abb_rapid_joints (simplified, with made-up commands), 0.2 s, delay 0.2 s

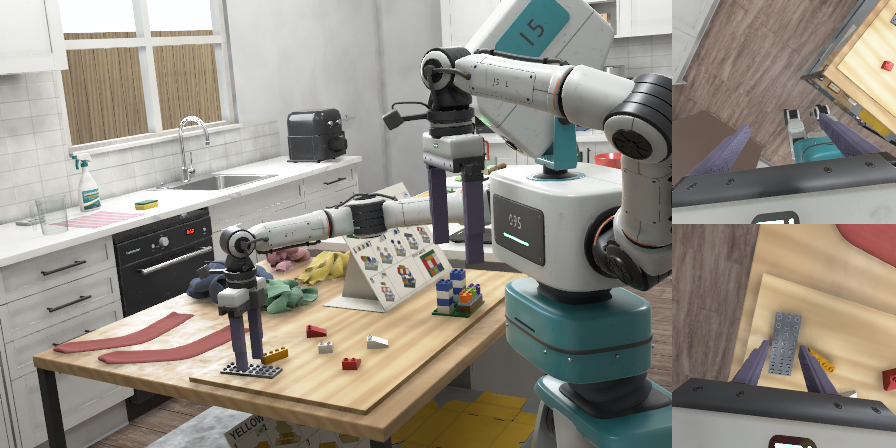R joints 83 35 -83 49 -96 89 -130, 609 -351 42, 0 0 -100, -59 -81 1, 56. L joints 154 40 -112 104 141 -101 60, 325 181 371, 0 0 -100, 0 -100 0, 128. Torso joints 373. Base. Camera 730 1280 657, -20 -96 -20, -97 22 -8
T_ROB_R: MoveAbsJ [83.4,35.1,-83.1,49.3,-96.3,89.0,-130.0], v10, fine, tool0;
T_ROB_R: g_MoveTo 55.6;
T_ROB_L: MoveAbsJ [153.8,39.9,-112.0,104.2,140.6,-101.0,59.6], v10, fine, tool0;
T_ROB_L: g_MoveTo 128.0;
Set_torso [372.8];
Set_base [0.0,0.0,0.0];

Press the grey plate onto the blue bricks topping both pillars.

T_ROB_R: MoveAbsJ [81.9,35.0,-83.1,48.5,-96.3,87.2,-130.7], v80, fine, tool0;
T_ROB_L: MoveAbsJ [153.8,40.0,-112.0,104.2,140.6,-101.0,59.6], v10, fine, tool0;
